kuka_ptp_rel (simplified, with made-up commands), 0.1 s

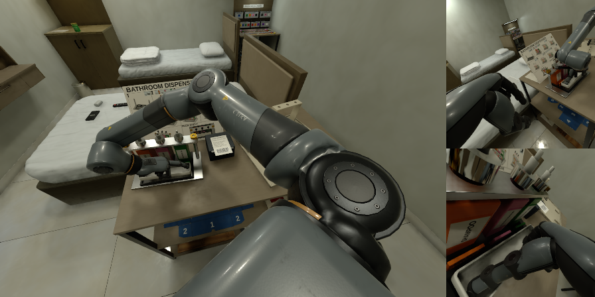R joints 94 26 -102 71 -86 101 -23, 504 -58 50, -6 -2 -100, -12 -99 3, 92, tips 65 -23 108, 23 30 84, 6 141 112, -13 38 60. L joints 61 74 -32 69 121 -86 -28, 617 356 304, -16 -30 -94, -68 72 -12, 12, tips 17 -26 124, 25 -67 125, 6 -44 75, -13 -40 66. Torso joints 612. Base. Head -38 48. Camera 112 -48 565, 53 -41 -74, -61 -79 0

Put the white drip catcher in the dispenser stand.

R: PTP_REL {A1 -0.07, A2 -0.02, A3 -0.03, A4 0.04, A5 -0.04, A6 -0.09, A7 0.09}
R: GRIP(96.0)
L: PTP_REL {A1 -0.07, A2 0.11, A3 0.04, A4 0.21, A5 0.05, A6 0.07, A7 0.08}
